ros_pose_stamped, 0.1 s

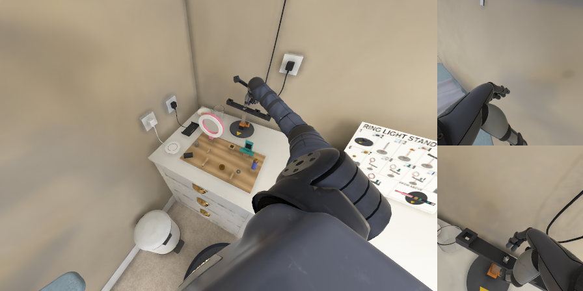R 554 -675 200, 23 6 -97, 32 -95 1, 43, tips 14 18 124, 23 76 126, 6 76 125, -10 40 64, -22 39 59. L 428 500 429, 76 -21 -62, -26 -96 0, 96, tips 15 12 123, 21 -106 124, 4 -106 125, -13 -107 122, -28 -104 102. Base. Head -42 49. Camera 108 -52 705, 48 -43 -76, -67 -74 0
right_pose: {position: {x: 0.5541, y: -0.6750, z: 0.2005}, orientation: {x: -0.979, y: -0.164, z: -0.119, w: 0.013}}
right_gripper: {position: 0.0432}
right_thumb: {thumb_x: 0.0145, thumb_y: 0.0175, thumb_z: 0.1242}
right_index: {index_x: 0.0235, index_y: 0.0757, index_z: 0.1255}
right_middle: {middle_x: 0.0061, middle_y: 0.0758, middle_z: 0.1253}
right_ring: {ring_x: -0.0100, ring_y: 0.0402, ring_z: 0.0645}
right_little: {little_x: -0.0215, little_y: 0.0391, little_z: 0.0595}
left_pose: {position: {x: 0.4282, y: 0.5004, z: 0.4289}, orientation: {x: 0.891, y: -0.119, z: 0.435, w: 0.058}}
left_gripper: {position: 0.0960}
left_thumb: {thumb_x: 0.0150, thumb_y: 0.0120, thumb_z: 0.1231}
left_index: {index_x: 0.0211, index_y: -0.1057, index_z: 0.1242}
left_middle: {middle_x: 0.0040, middle_y: -0.1062, middle_z: 0.1253}
left_ring: {ring_x: -0.0125, ring_y: -0.1069, ring_z: 0.1215}
left_little: {little_x: -0.0281, little_y: -0.1044, little_z: 0.1022}
base: {forward: 0.0000, left: 0.0000, turn_left: 0.000}
head: {pan: -0.732, tilt: 0.863}

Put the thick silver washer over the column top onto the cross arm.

right_pose: {position: {x: 0.5480, y: -0.6696, z: 0.2213}, orientation: {x: -0.978, y: -0.177, z: -0.112, w: 0.015}}
right_gripper: {position: 0.0434}
right_thumb: {thumb_x: 0.0146, thumb_y: 0.0168, thumb_z: 0.1242}
right_index: {index_x: 0.0235, index_y: 0.0758, index_z: 0.1255}
right_middle: {middle_x: 0.0060, middle_y: 0.0759, middle_z: 0.1253}
right_ring: {ring_x: -0.0100, ring_y: 0.0402, ring_z: 0.0658}
right_little: {little_x: -0.0213, little_y: 0.0392, little_z: 0.0599}
left_pose: {position: {x: 0.4277, y: 0.5004, z: 0.4291}, orientation: {x: 0.891, y: -0.119, z: 0.435, w: 0.058}}
left_thumb: {thumb_x: 0.0150, thumb_y: 0.0119, thumb_z: 0.1231}
